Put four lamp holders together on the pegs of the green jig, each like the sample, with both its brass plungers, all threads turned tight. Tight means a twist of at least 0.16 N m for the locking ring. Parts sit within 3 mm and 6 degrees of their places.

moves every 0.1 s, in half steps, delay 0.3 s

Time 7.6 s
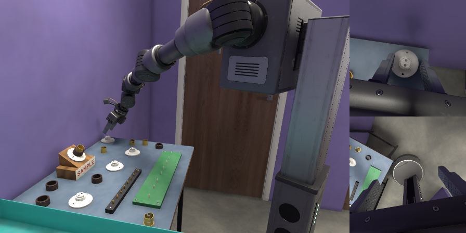C515 R549494557499600500584500554110e611403555 L418598527446583515527500596050e478510468

L500524504e551534522
L500526504501502502500
L501536493498500501500
Re500496496 L501530497e490524478
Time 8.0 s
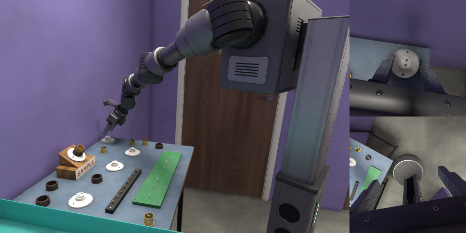C515 R549494557500600500584500554110e611403555 L418600528446583515527500596050e480512469

L498520496e481518471
L494510492e484512474
L496514491498498501460e496516486
L499502503500500500460
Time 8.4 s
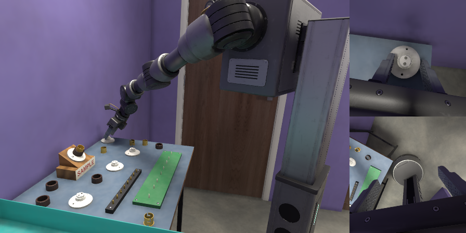C515 R549494557499600500584500554110e612404554 L418605529446583516528500596050e485518470

L503500501500500500460
R503500501 L502498504500500500460
L498498501500500500467
L500500500
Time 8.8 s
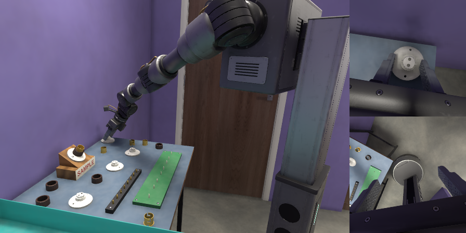C515 R549494557500600500584500554110e611402554 L417607527446583515527501596040e483519467

L497492499e479502483
L500480500e458502464
L502466495500502500500
L510456483502506499500
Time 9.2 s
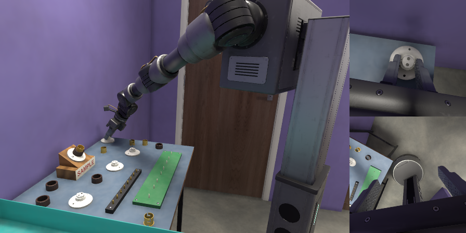C515 R549494557499600500584500554110e611402554 L418607527446583515527501596028e484519467

R499500498 L518450471500510500500
L528460449500518500500
L542474432500526500500
L551492411499534498500
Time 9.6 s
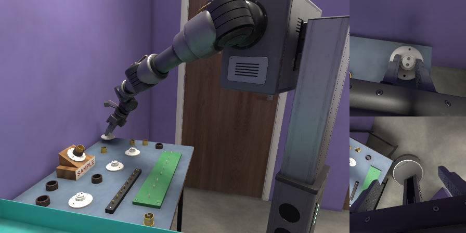C515 R549494557499600500584500554110e612402554 L419600526446583516529500596028e473519457

L560498402499538498500e446506360
L561502395499538498500e456498362
L566502395499538498500e465492365
L565502398499540498500e474488370
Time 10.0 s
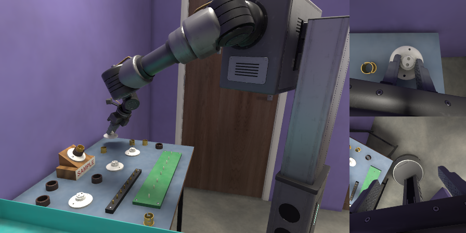C515 R549494557499600500584500554110e611402554 L427595512450583526546501589028e459521434

L565500398499540498500e481482371
L564502396499540498500e490480371
L565500398500538500500e500478374
L564502396500540500500e507476375
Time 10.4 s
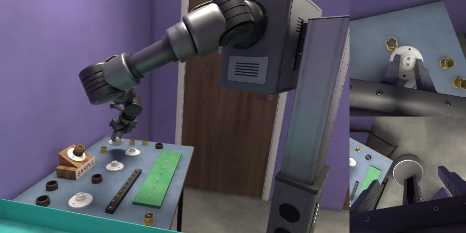C515 R549494557499600500584500554110e611402554 L439595492458583538568501574028e452520408

L566500395502540499500e514470376
L566500395501540497500
L565500398500538500500
L565500398500538500500
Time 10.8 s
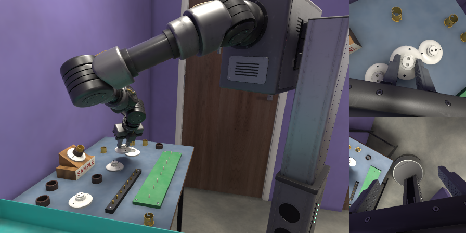C515 R549494557500600500584500554110e611402554 L452595471469583547584501554028e451516383

L564502396500538500500
L564500396502540499500
L564500396502538499500
L564500396500538500500
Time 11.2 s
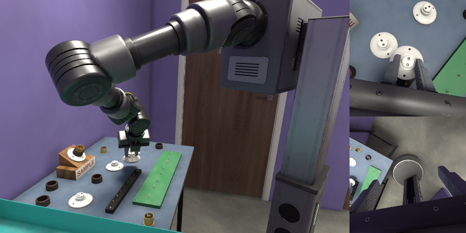C515 R549494557499600500584500554110e611402554 L465595451483583553595501530028e455510361

L566500395500538500500
L562502401500536500500
L557504406499534498500
L542510430499526498500
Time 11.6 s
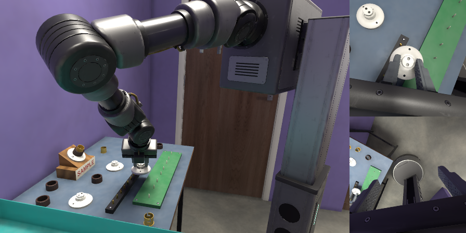C515 R549494557499600500584500554110e611402554 L477595431497583556600501504028e462500345

L529518451499518498500
L516518476500510500500
hold
hold
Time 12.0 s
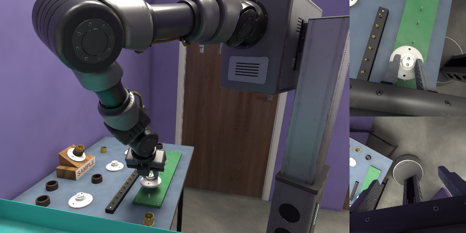C515 R549494557499600500584500554110e611402554 L487596414509583555599500484028e467491336

hold
hold
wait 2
L497504499
L495508498501500502500
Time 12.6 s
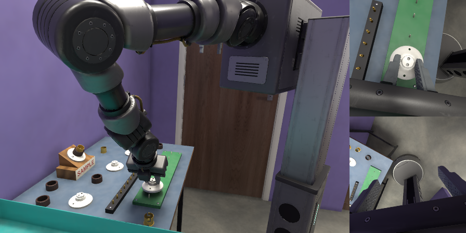C515 R549494557499600500584500554110e611402554 L488598412511583555598500481028e467492336

L495512498
L497512499
L500512500
L502512499
L502512499
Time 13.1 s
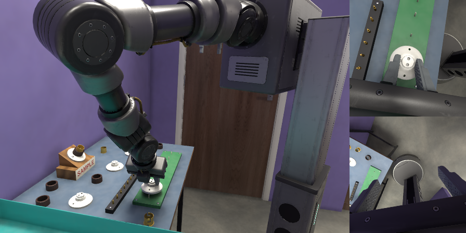C515 R549494557499600500584500554110e611402554 L488599412510583555598501480028e467492336

L500512500
L498512501
L500510500
hold
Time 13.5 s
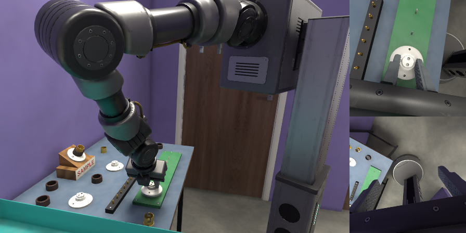C515 R549494557499600500584500554110e611402554 L488602412510583555598501481028e467494337

hold
L500502500500500500514
hold
hold
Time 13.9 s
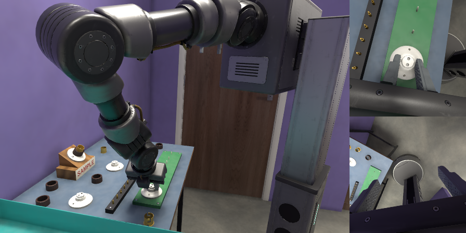C515 R549494557499600500584500554110e611402554 L488604412510583555598501481028e467496337

hold
L500496500
L501484502
L500470500
L497460499498500501500
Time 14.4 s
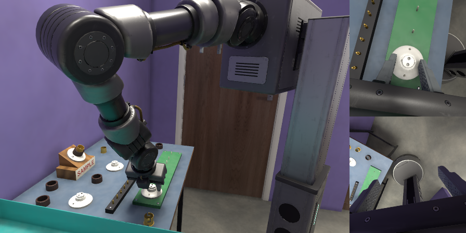C515 R549494557500600500584500554110e611402554 L488604412510583555598501481042e467496337

L490460498496502500508
L470474496490504502500
L446492491484508503500
L416504482475512507500
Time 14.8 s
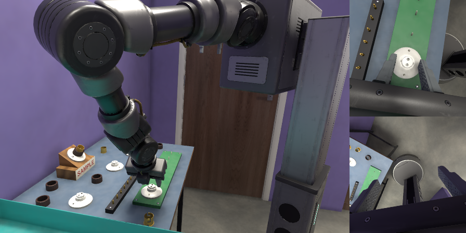C515 R549494557499600500584500554110e611402554 L487599412510583555598501481042e467492336

L396504477468514507500
L382504475463516510500
L380502475463518510500
L379500476464518511500e463520551
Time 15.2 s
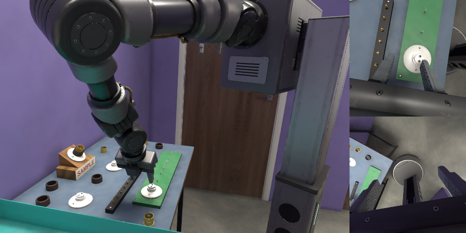C515 R549494557499600500584500554110e611402554 L478596410510588546597501476050e466488336

L380502475464516513500e461520556
L388504477467516514500
L404508480471514513500
L428514485478510510500
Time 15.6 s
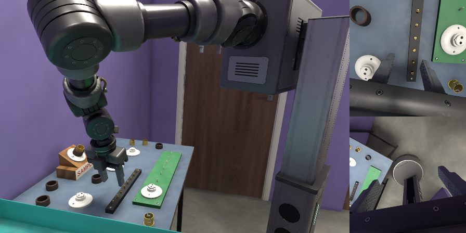C515 R549494557499600500584500554110e611402554 L455597405508597522594500465050e461490342

L457518490485508506500
L481514495
hold
L500500500
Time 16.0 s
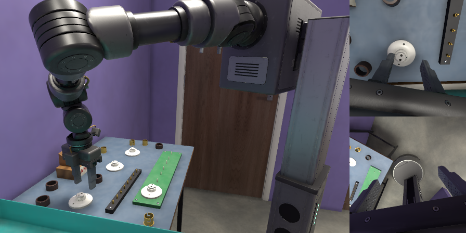C515 R549494557499600500584500554110e611402554 L436598401501600504590500457050e455494352

hold
hold
L500506500
L500514500
L500522500
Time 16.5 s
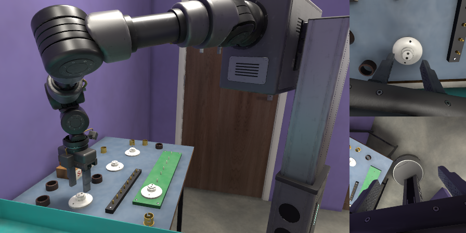C515 R549494557499600500584500554110e611402554 L434600400500600500589500455050e454496354

L500530500
L500532500
L500528500
L499518498
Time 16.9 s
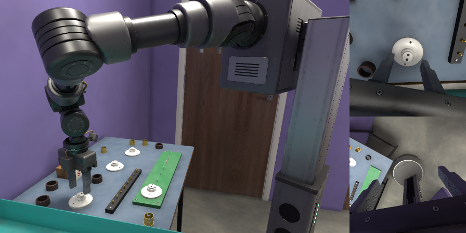C515 R549494557499600500584500554110e611402554 L433602400500600500589500455050e454497355

L500510500500500500460
L501504502500500500460
L501502502500500500460
L500500500498500501466
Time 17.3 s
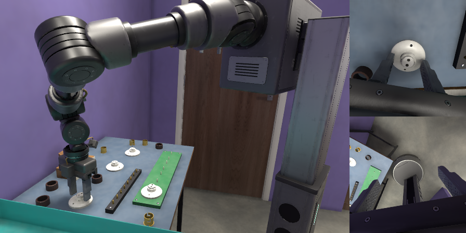C515 R549494557500600500584500554110e611402554 L433608400500600500589500455050e454500357

hold
L500490500
L502476499
L512456508501498502500
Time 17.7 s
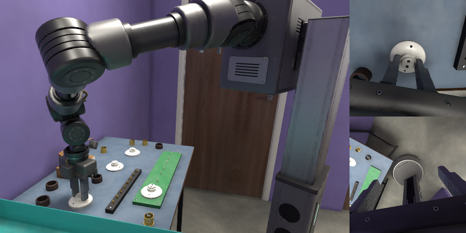C515 R549494557499600500584500554110e611402554 L433608400500600500589500455029e454500357

L531442517500496500500
L556448533500492500500
L580468548500490500500
L599488557500486500500
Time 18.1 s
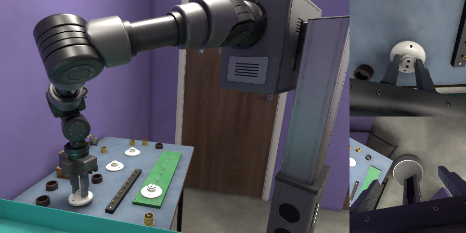C515 R549494557500600500584500554110e611402554 L434604401500600500589500455029e454498356

L608498562501486497500e486522539
L611502565501486497500
L608500564499486498500
L610500563500486500500
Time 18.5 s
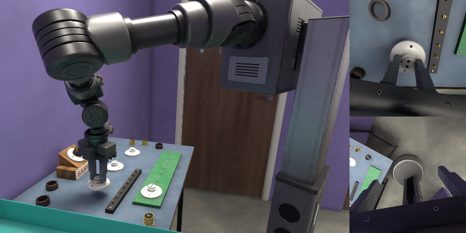C515 R549494557499600500584500554110e611402554 L448597409499600500592501461029e454497356

L611500565500486500500e477540604
L605502561500486500500e472522627
L595504559499486498500e475508644
L579510546499488498500e484504629
